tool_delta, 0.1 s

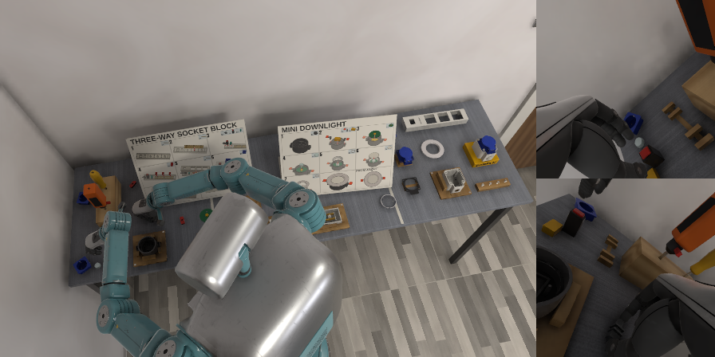R -514 1481 682, 0 100 0, -99 0 16, 16, tips 15 25 124, 15 69 125, 7 43 74. L -618 1396 534, 0 100 0, 98 0 20, 34, tips 15 -22 125, 21 -71 125, 4 -72 125. Base. Camera 1498, -4 87 49, 100 4 0

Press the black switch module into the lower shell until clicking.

R500500500500500500495t500502500i500497500m500500500 L500500507500500500500t500500500i500500500m500500500 B500500500
